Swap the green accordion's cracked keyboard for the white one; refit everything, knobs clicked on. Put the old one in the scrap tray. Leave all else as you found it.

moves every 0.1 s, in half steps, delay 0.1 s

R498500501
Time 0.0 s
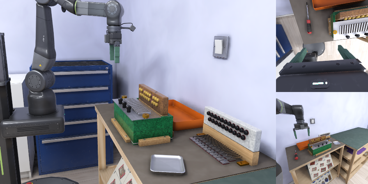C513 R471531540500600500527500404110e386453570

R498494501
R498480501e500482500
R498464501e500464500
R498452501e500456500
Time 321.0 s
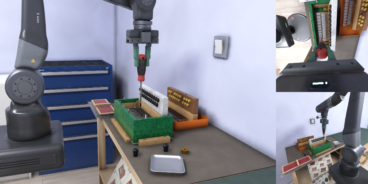C513 R503528476500600501591500541031e417435461

R530500466499404498500
R528502470499406498500
R526506474499408498500
R524512476502418499500
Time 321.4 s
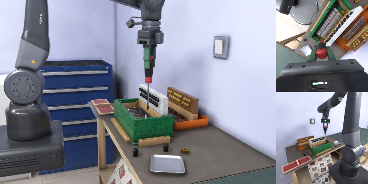C513 R509529469500600500541500591031e423436461

R521520481500434500500
R512532486499464498500
R507540493
R504526495500498500500
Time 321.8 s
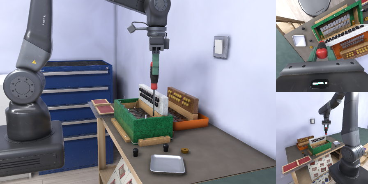C513 R514535465500600500503500600031e429437461

hold
hold
hold
hold
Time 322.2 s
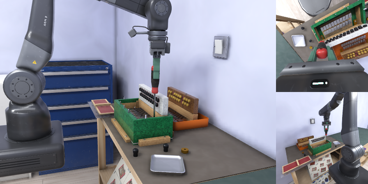C513 R514537465500600500503500600031e431438461

R498500501
hold
R497498502
hold
hold
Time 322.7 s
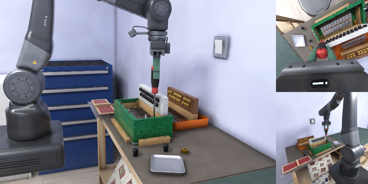C513 R514537465500600500503500600031e431438461

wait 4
R499506498
R499514498
R499516498
R499512498
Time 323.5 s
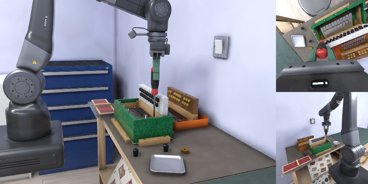C513 R514539465500600500503500600031e432438462

R497510500
R497510500
R497508500
hold
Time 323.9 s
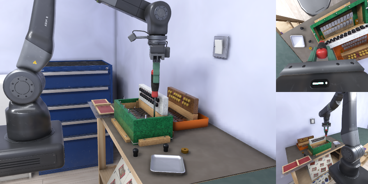C513 R514541465500600501503499600031e433438462

hold
R496508498500546500500
R496508498500592500500
R500508497500608503500
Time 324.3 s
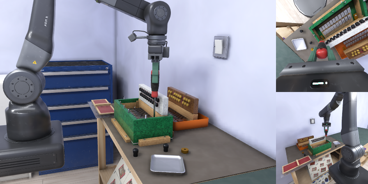C513 R514541465501600501517499599031e432438462

R499506498500608503500
R499506498500608503500
R496506501498608501500
R499506498500610503500
